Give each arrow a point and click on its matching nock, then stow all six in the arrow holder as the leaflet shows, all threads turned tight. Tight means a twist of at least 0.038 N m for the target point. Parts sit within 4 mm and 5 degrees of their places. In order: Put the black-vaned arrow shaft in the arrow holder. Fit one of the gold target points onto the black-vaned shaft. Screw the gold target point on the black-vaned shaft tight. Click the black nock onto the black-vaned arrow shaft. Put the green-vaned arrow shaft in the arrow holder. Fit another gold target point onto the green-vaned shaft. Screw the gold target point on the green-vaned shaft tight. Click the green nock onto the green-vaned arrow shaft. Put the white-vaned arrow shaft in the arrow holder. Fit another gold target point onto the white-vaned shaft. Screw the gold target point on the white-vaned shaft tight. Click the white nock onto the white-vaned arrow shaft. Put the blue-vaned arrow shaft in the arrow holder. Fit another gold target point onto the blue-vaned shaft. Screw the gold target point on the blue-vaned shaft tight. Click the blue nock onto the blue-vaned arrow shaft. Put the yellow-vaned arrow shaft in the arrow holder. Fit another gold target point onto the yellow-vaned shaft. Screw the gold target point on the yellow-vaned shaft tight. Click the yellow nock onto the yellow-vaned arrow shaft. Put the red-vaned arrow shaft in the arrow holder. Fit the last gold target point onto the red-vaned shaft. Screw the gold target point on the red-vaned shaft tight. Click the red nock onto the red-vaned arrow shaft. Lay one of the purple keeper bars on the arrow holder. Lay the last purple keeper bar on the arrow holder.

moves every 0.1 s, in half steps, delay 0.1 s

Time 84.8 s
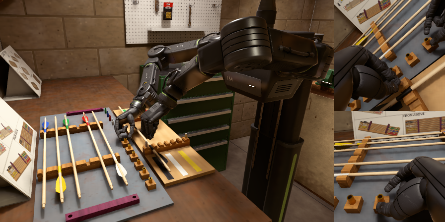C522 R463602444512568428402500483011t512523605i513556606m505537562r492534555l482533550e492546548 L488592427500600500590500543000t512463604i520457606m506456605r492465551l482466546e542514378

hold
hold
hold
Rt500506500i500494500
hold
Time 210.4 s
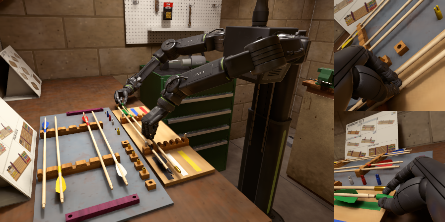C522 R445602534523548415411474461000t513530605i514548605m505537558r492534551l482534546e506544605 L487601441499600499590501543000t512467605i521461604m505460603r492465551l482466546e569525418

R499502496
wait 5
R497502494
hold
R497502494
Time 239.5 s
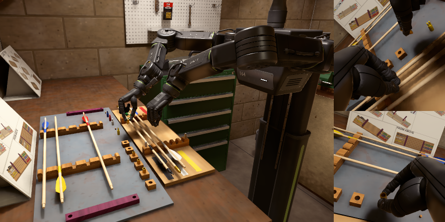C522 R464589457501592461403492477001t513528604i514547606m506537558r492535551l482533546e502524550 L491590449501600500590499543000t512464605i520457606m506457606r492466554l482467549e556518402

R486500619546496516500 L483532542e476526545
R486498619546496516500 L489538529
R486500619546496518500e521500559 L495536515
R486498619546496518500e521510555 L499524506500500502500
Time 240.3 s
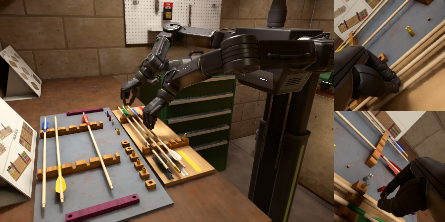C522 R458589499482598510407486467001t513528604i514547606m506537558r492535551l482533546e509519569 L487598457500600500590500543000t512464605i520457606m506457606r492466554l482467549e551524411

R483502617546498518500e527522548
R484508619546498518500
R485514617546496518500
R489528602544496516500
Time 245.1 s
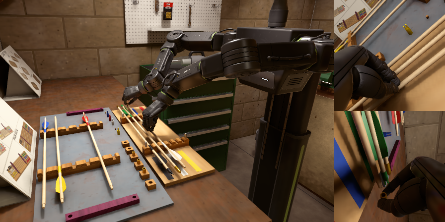C522 R452602533464576554410488457001t513528604i514547606m506537558r492535551l482533546e514530578 L486601457499600499590501543000t512464605i519458605m505457603r492466552l482467548e550527412

hold
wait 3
R497500496
hold
hold
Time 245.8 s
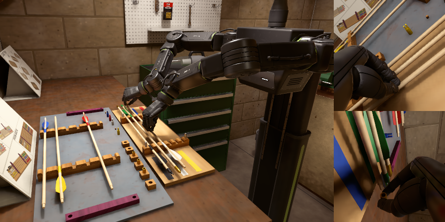C522 R452602533464576554410488457001t513528604i514547606m506537558r492535551l482533546e513530578 L486601457499600499590501543000t511464605i519458605m505457603r492466552l482467548e550527412

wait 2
R495502497
R493504495
R491506494
R491504494
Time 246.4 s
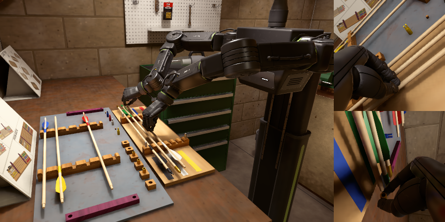C522 R451602532464576554410488457001t513528604i514547606m506537558r492535551l482533546e513530577 L486601457499600499590501543000t511464605i519458605m505457603r492466552l482467548e550527412

R495502493
R499502494
R503500493
R503500493
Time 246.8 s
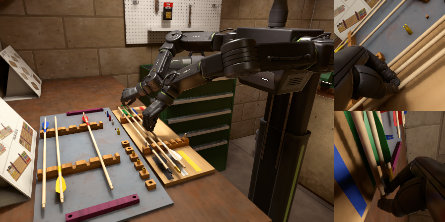C522 R450603532464576554410488457001t513528604i514547606m506537558r492535551l482533546e512530576 L486601457499600499590501543000t511464605i519458605m505457603r492466552l482467548e550527412

R505498493
R505498493
R507498493
R507498495
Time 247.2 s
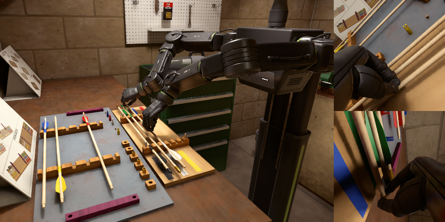C522 R451603531464576554410488457001t513528604i514547606m506537558r492535551l482533546e512530576 L486601457499600499590501543000t511464605i519458605m505457603r492466552l482467548e550527412

R505498495
R503498495
R503498493
hold
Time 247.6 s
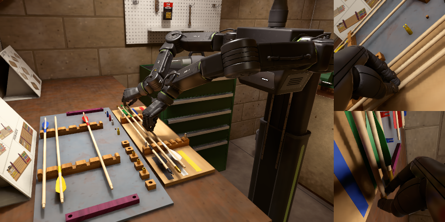C522 R452602530464576554410488457001t513529604i514547606m506537558r492535551l482533546e512530576 L486601457499600499590501543000t511464605i519458605m505457603r492466552l482467548e550527412

hold
hold
hold
R501500494
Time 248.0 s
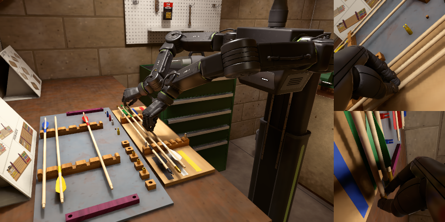C522 R452602530464576554410488457001t513529604i514547606m506537558r492535551l482533546e512530575 L486601457499600499590501543000t511464605i519458605m505457603r492466552l482467548e550527412

R502500491
R504500491
R504500491
hold
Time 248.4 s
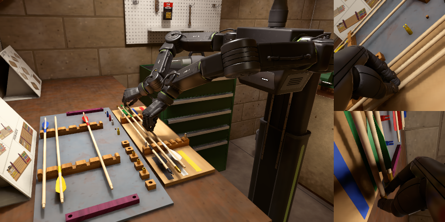C522 R452602529464576554410488457001t513529604i514547606m506537558r492535551l482533546e512530575 L486601457499600499590501543000t511464605i519458605m505457603r492466552l482467548e550527412

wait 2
Rt500503499i500495498m500500499
R502500498t500501500i500498500m500500499
Rt500499500i500501500m500500501
Rt500499500i500501500m500500501
Rt500498500i500501499
Rt500497500i500502500
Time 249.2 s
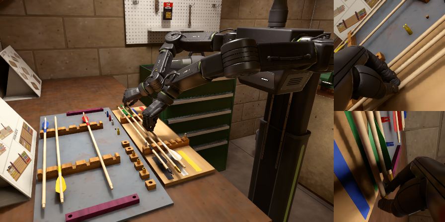C522 R453602528464576554410488457002t512528604i513550606m506537558r492535551l482533546e511531575 L486601457499600499590501543000t511464605i519458605m505457603r492466552l482467548e550527412

Ri500503500
R502496498t501500500i500502500
R502484500i500502499m500500501r500500502l500500501
R502470500500500498500t500499500i499502499m500500502r500499502
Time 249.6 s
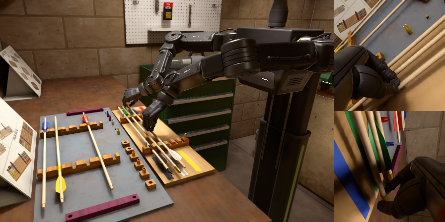C522 R453602528464576554410488457006t512526604i513552606m506537558r492535551l482533546e511531575 L486601457499600499590501543000t511464605i519458605m505457603r492466552l482467548e550527412

R505466503496502489500t500493500i499507500r500499503l500500501
R507472507494506477500t500488500i500512500m500500502r500500502l500500501
R510480508490508467500t500488500i500511500r500500502l500500501e511474516 Le498518502
R512486510489508461500l500500501
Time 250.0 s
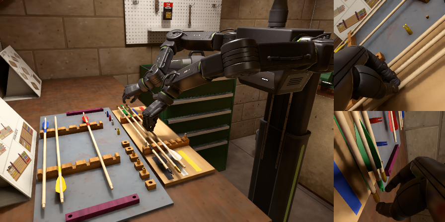C522 R454597529469579553410492458014t513521604i513558606m506537561r492534554l482533548e513528578 L486601457499600499590501543000t511464605i519458605m505457603r492466552l482467548e550527412

R514488510488508459500i500503500m500500501l500500501
R514490510488508458500t500499500l500500501
R514490510488508459500l501499502
R514490510486508460500
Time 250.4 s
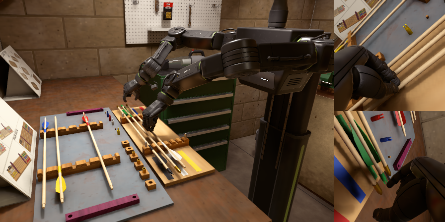C522 R457596531490587548408510462025t512513604i513565605m506537562r492534555l482533549e515525580 L486601457499600499590501543000t511464605i519458605m505457603r492466552l482467548e550527412

R514490510486508460500
R514490510488508458500
R514490510488508458500
R514492512488508456500
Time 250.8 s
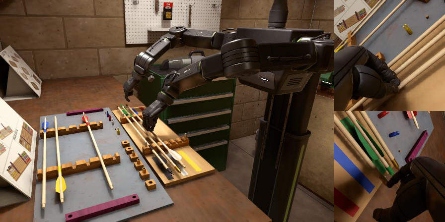C522 R460594533513590541411529465025t512513604i513565605m506537562r492534555l483532550e516523581 L486601457499600499590501543000t511464605i519458605m505457603r492466552l482467548e550527412

R514496512488508456500
R514502512488508458500
R510510508489508463500
R507518505490506469500
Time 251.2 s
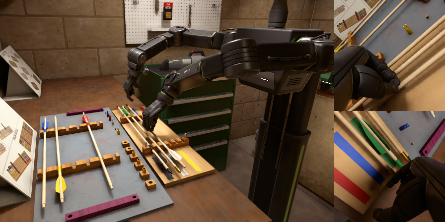C522 R463593535537586534419548466025t512513604i513565605m506537562r492534555l483532550e515523580 L486601457499600499590501543000t511464605i519458605m505457603r492466552l482467548e550527412

R503532504491506473500e483508477
R500542500494504479500
R500536500495504487500
hold
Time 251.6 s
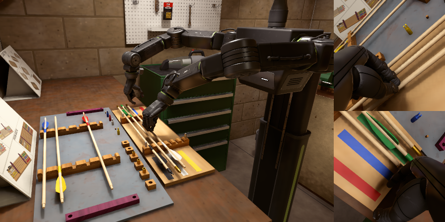C522 R465598535553580528427560466025t512513604i513565605m506537562r492534555l483532550e513525577 L486601457499600499590501543000t511464605i519458605m505457603r492466552l482467548e550527412

hold
R500502498500500500500
hold
hold
R489512494
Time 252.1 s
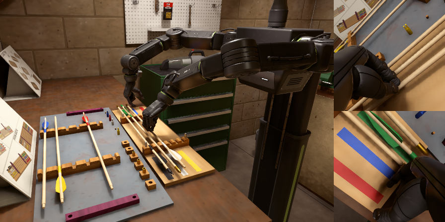C522 R465600535555579526429561466025t512513604i513565605m506537562r492534555l483532550e512526576 L486601457499600499590501543000t511464605i519458605m505457603r492466552l482467548e550527412

R480520490502498498500
R475516488
R479504488
R478498490i499506500
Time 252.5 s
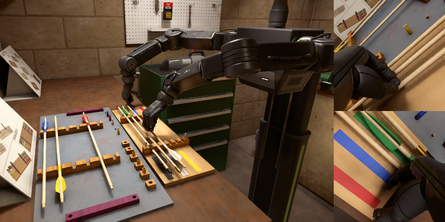C522 R463602535555579527429562466023t512513604i513560605m506537562r492534555l483532550e510527573 L486601457499600499590501543000t512464605i520458605m505457604r492466552l482467548e550527412

R475494488i499509500 L504532499
R475490486i499511500
R473488485i499514500
R471488485i499516500
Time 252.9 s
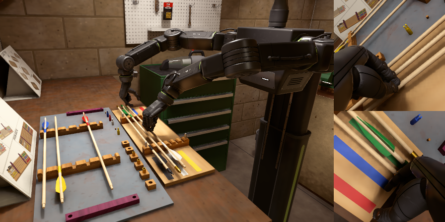C522 R460600533555579527429562465021t512513604i513556605m506537562r492534555l483532550e509527570 L486601457499600499590502543000t512464604i520458605m505457604r492466552l482467548e550527412

R473488487i498518500
R489476494i498520500
R509466502i498520499
R529472513i499518499
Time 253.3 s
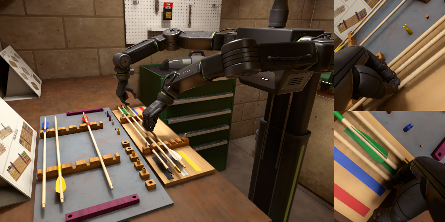C522 R457597532556579527429562465025t512513604i513564605m506537562r492534555l483532550e507526567 L486601457499600499590501543000t512464604i520458605m505457603r492466552l482467548e550527412

R540490517i499512499
R542520518i500495501
R533540514i501489501
R511548504i501489501e502510500
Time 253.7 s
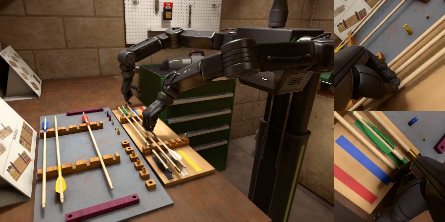C522 R463596535555579527429562465030t512513604i512575605m506537562r492534555l483532550e511525574 L486601457499600499590501543000t511464605i519458605m505457603r492466552l482467548e550527412

R489544494
R479526488i500497500
R479508488
R480498490i500505500
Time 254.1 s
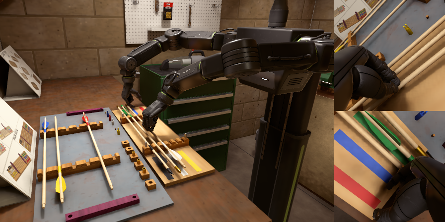C522 R463602534555579527429562465023t512513604i513560605m506537562r492534555l483532550e510527573 L486601457499600499590501543000t512464605i520458605m505457603r492466552l482467548e550527412

R475492488i500508500
R473490487i499510500
R471488485i499513501
R471488485i498515501
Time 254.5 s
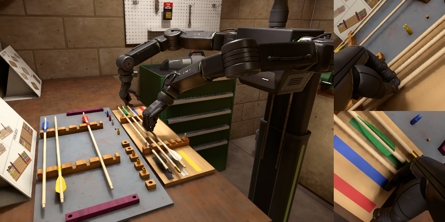C522 R460600533555579527429562465021t512513604i514556604m506537562r492534555l483532550e509527570 L486601457499600499590502543000t512464604i520458605m505457603r492466552l482467548e550527412

R473488487i498517501
R489476494i498519500
R509466502i499519499
R529472513i499518499
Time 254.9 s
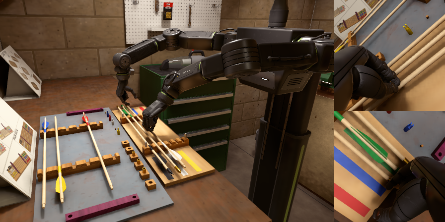C522 R457597532555579527429562465023t512513604i513561605m506537562r492534555l483532550e507526567 L486601457499600499590501543000t512464605i520458605m505457603r492466552l482467548e550527412

R540490517
R542518518i500496501
R533540514i500489501 L506532497
R511548504i501489501e500512500
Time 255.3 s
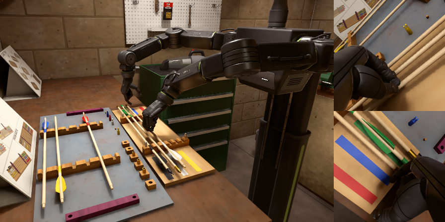C522 R463596535555579527429562465030t512513604i512574605m506537562r492534555l483532550e511525574 L486601457499600499590501543000t511464605i519458605m505457603r492466552l482467548e550527412

R489544494e488510478
R479526488
R479506488
R480496490
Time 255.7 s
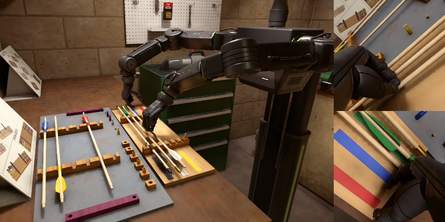C522 R463602535556579527429562466024t512513604i513562606m506537562r492534555l483532550e510526572 L486601457499600499590501543000t512464605i520458605m505457603r492466552l482467548e550527412

R475492488i499507500
R473490487i499508499
R473488485i498512500
R471488485i498514500
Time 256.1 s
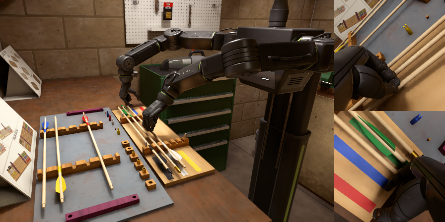C522 R460600533555579527429562465021t512513604i514556604m506537562r492534555l483532550e509527570 L486601457499600499590501543000t512464605i520458605m505457603r492466552l482467548e550527412

R473486487i498517500
R488474492i498519500
R507464503i498520500
R529472511i499517500
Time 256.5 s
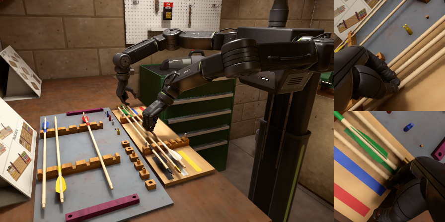C522 R457597532555579527429562465023t512513604i513561604m506537562r492534555l483532550e507526567 L486601457499600499590501543000t512464605i520458605m505457603r492466552l482467548e550527412

R540490519
R542518518i501495501
R533540514i501490501
R511550504i501490501
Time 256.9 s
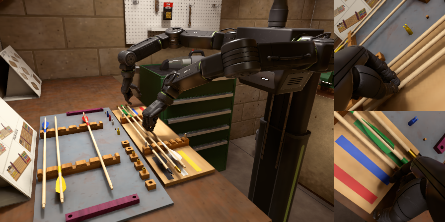C522 R463596535555579527429562465030t512513604i512574605m506537562r492534555l483532550e511525574 L486601457499600499590501543000t511464605i519458605m505457603r492466552l482467548e550527412

R491544494i500494500
R479526488
R479506488
R479496488e488496480
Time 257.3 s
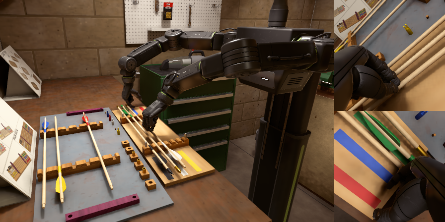C522 R463602534556579527429562466023t512513604i513561605m506537562r492534555l483532550e510527573 L486601457499600499590501543000t512464605i519458605m505457603r492466552l482467548e550527412

R475492486i500507500e488494480
R473490487i500508500e489494476
R473488485i499511500e489496476
R471488485i499514500
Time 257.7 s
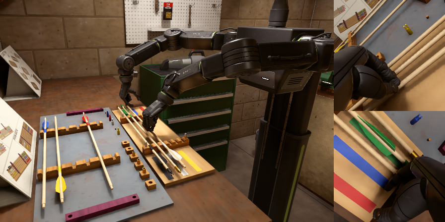C522 R460600533555579527429562465021t512513604i514557605m506537562r492534555l483532550e509527570 L486601457499600499590502543000t512464605i520458605m505457603r492466552l482467548e550527412

R473486487i499516500
R488474492i498519500
R504464499i498520500
R511468504i499517499
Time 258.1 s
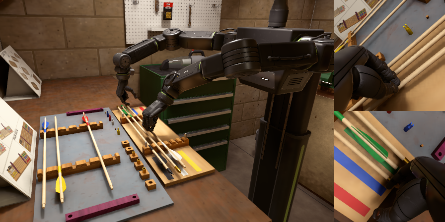C522 R457597532555579527429562465025t512513604i513564605m506537562r492534555l483532550e507526567 L486601457499600499590501543000t511464605i519458605m505457603r492466552l482467548e550527412

Ri499510499
Ri500496501
Ri501490501
Ri501490501
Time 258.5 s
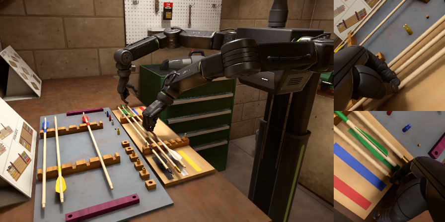C522 R458593532555579527429562465030t512513604i512574605m506537562r492534555l483532550e509524570 L486601457499600499590501543000t511464605i519458605m505457603r492466552l482467548e550527412

hold
Ri500497500
R513504506
R531508512
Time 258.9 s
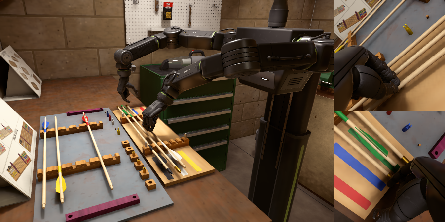C522 R458593532556579527429562466026t512513604i513566605m506537562r492534555l483532550e509524570 L486601457499600499590501543000t511464605i519458605m505457603r492466552l482467548e550527412

R538524517
R536540516
R515548505
R495546495 L504534497
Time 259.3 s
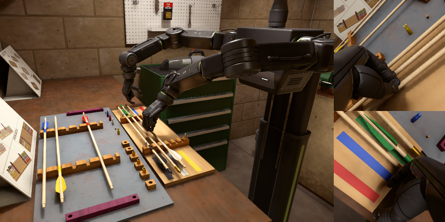C522 R464598535555579527429562466025t512513604i513565605m506537562r492534555l483532550e511525575 L486601457499600499590501543000t511464605i519458605m505457603r492466552l482467548e550527412

R479534488 L501534496
R479526488e485506474 L499536496
R482518489i500503500 L499536494
R482514491i500508500
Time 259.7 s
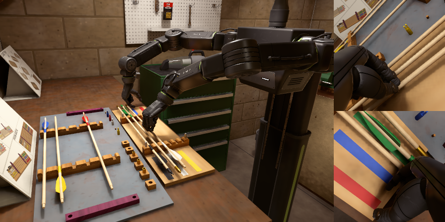C522 R463602534555579527429561465022t512513604i513558605m506537562r492534555l483532550e510527572 L486601457499600499590501543000t511464605i519458605m505457603r492466552l482467548e550527412

R482512491i500511500 L497536496
R482510493i499515500
R480510492i499518500 L497536494
R478508490i499521500 L495536495
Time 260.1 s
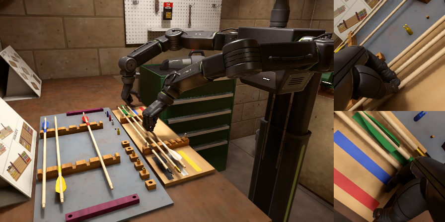C522 R462602534554580527428560465020t512513604i514554605m506537562r492534555l483532550e509527571 L486601457499600499590502543000t511464605i519458605m505457603r492466552l482467548e550527413

R475506488i499523500
R473506487i498525499
R473506485i498526498
Ri498528497
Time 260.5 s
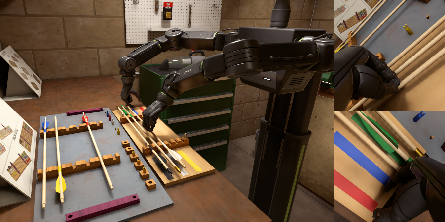C522 R461602534554580527429560465020t512513604i514556605m506537562r492534555l483532550e509527570 L486601457499600499590502543000t512464605i519458605m505457603r492466552l482467548e550528413

Ri498529497
Ri498533497m499500501
Ri498534497
hold
Ri498535497
R477502488 L497536494
R475492486 L501534496
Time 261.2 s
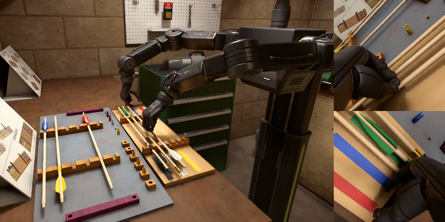C522 R461602534554580527429561465020t512513604i514555605m505536562r492534555l483532550e508527569 L486601457498600499590502543000t512464605i519458605m505457603r492466552l482467548e550528413

R473478485i498534496 L504534497
R475470486 L506534499
R484462491
R495458495i498527496 L506532497
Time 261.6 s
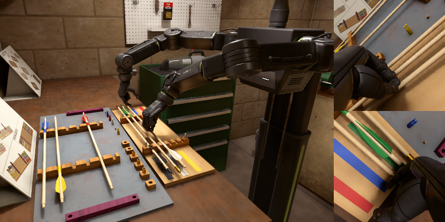C522 R458597532555579527429561465025t512513604i513566605m505537563r492534555l483532550e508526569 L486601457499600499590502543000t512464605i519458605m505457603r492466552l482467548e550527412

R504456499 L506520497
R504452499i499514497e506472509 L506498497
R502452500i500499500e505464503 L506476497
R504450497i501482503 L506458497
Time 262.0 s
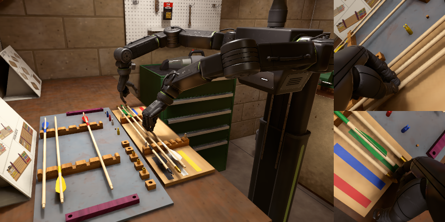C522 R458590532555579527429562465037t512513604i511588602m505537563r492534555l483532550e509523571 L486600457500600500590500543000t512464604i519458605m505458604r492466552l482467548e550527412

R506458499i501480503 L506452499l501500499
Ri501485502 Lt501490496i499504498m500505498
L506484501t502489496r500499499l500499499
Ri500497500 Lt502488495i499505498m500506497l500499499
